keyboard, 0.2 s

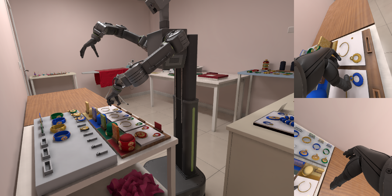R -385 4 1140, 0 100 0, -94 0 -34, 81, tips 13 -10 103, 18 89 104, 3 90 105, -11 90 102, -24 88 86. L -245 352 1098, 12 99 -5, 93 -13 -35, 32, tips 13 -9 91, 13 -70 92, 6 -37 62, -8 -34 56, -18 -33 50. Base. Camera 378, -1 27 96, 100 5 0

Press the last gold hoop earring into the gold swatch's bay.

L> a13 r18 s41 j1 x1
